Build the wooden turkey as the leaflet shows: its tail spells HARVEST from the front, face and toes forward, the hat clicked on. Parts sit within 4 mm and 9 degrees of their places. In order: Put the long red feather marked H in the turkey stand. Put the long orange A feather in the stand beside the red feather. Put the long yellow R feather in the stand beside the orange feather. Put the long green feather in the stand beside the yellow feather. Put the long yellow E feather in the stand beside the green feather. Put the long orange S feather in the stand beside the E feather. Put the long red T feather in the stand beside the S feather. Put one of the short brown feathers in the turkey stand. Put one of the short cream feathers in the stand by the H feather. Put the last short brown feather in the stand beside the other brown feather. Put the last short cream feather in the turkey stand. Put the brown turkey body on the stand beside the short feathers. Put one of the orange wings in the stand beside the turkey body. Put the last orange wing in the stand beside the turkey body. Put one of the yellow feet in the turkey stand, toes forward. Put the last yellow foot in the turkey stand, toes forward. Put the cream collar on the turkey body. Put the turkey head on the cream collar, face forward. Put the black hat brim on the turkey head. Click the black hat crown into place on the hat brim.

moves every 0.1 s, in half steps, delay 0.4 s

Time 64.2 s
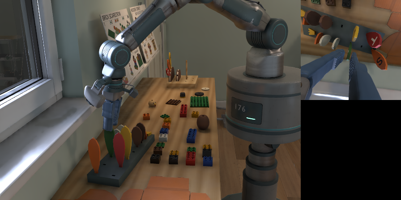C519 R458609508483598506467501405019e540497547

hold
hold
R504498500500500500481
hold
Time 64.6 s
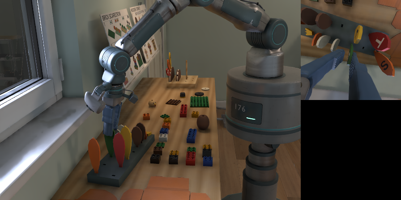C519 R458612509483598506467501405019e539498547

R503496499
hold
hold
hold
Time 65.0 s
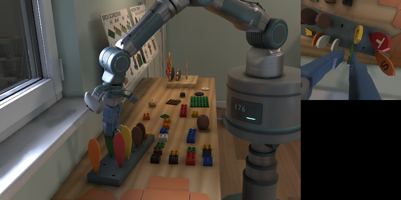C519 R458612510483598506467501405013e539498547

R502488501
R502476501
R502464501
R502454501
R502438501
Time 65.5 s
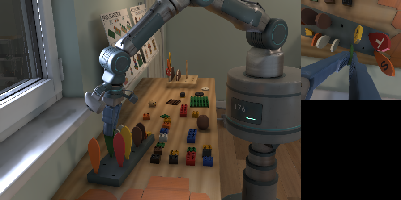C519 R458611509483598506467501405005e539498547

R503422502
R503412502
R505412503
R511422516
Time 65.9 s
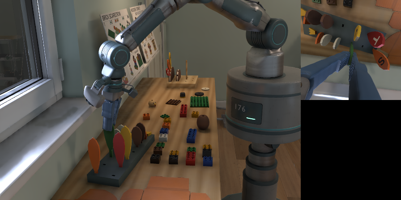C519 R458604509483598506467500405005e541493549

R520434533
R533446560
R545454579
R553466593500502500500
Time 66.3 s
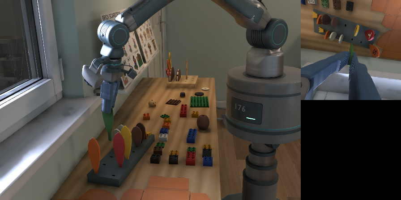C519 R458587510483598506467500405005e546484552

R554476599501504498500
R553484601501508498500
R553488601499514497500
R551490604499520497500
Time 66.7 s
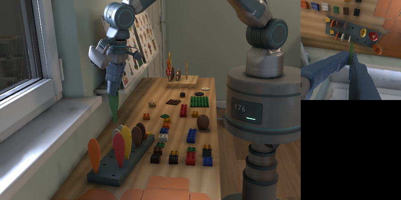C519 R465576523483598506467500405005e554470561

R550490606499522497500
R547490606499524497500
R546490605501524498500
R543490606502524497500
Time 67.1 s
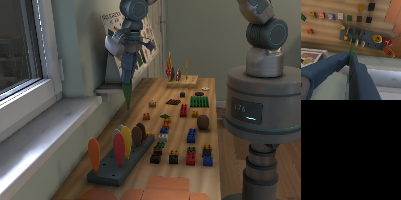C519 R476574544484598506461499408005e563459573

R543490606502524497500
R542490608501524498500
R542490611501524498500
R541492609501524498500
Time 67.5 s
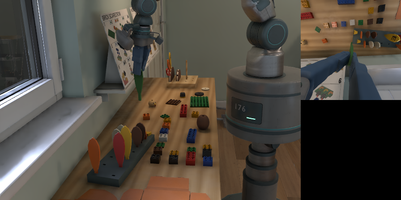C519 R486572567486599507446499416005e571453583

R539492608501524498500
R539492608501524498500
R541490609501524498500
R541490609503524499500
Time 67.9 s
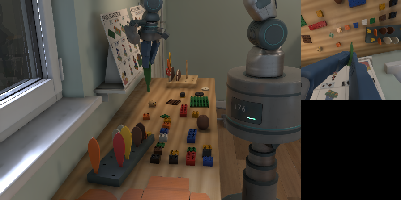C519 R494571589489599509432499427005e578449591

R538490610503524499500
R536492609503524499500
R536492609501524498500
R538492610504524498500
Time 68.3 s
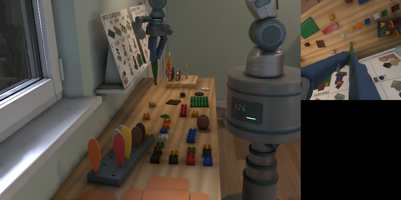C519 R502570612491599510420499439005e583447599

R537490612504524498500
R535490611503524499500
R535492611503524499500
R537492612503524499500
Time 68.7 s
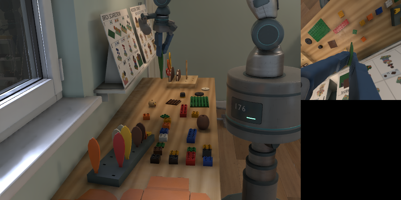C519 R510568635494599511411499454005e586446605

R537490612503524499500
R537490612503524499500
R534492613506524499500
R534494613506524499500
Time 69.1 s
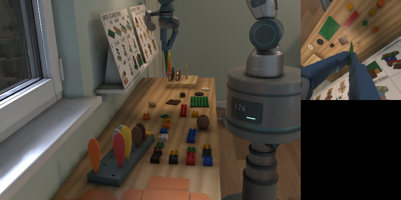C519 R517567657496599513405500470005e587447613

R533494611504524500500
R534492613504522500500
R533492614504522500500
R531494613503524499500
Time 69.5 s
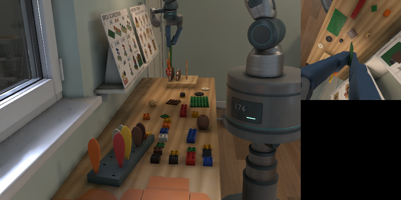C519 R524566680499599514401501487005e586450622

R531496613504524500500
R530496612504522500500
R530496612504518500500
R526498614503514499500
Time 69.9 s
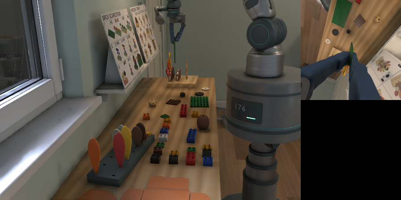C519 R531565704501599515400500503005e585454633

R524500613503508499500
R521504611503504499500
R518504605
R509508592
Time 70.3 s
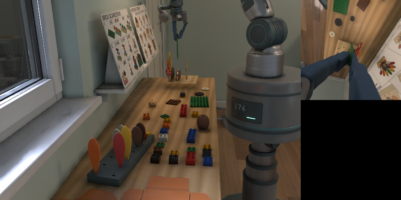C519 R537565727503599516402500518005e583462647

R499512579
R483520558
R471526539
R459536524
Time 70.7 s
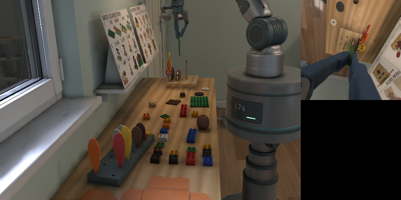C519 R541566750504599516402501521005e582474661

R454546518
R461548514
R474542508
R489522503
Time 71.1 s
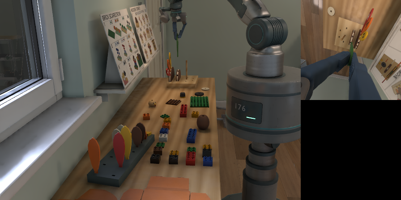C519 R537571761504598517402501521005e577487669

hold
hold
hold
hold
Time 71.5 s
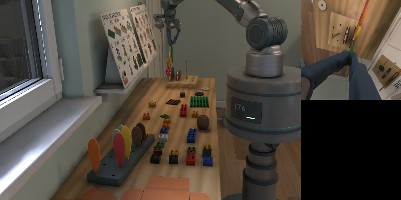C519 R530581764505598517402501521005e573495672

hold
R500498496
R499498494
hold
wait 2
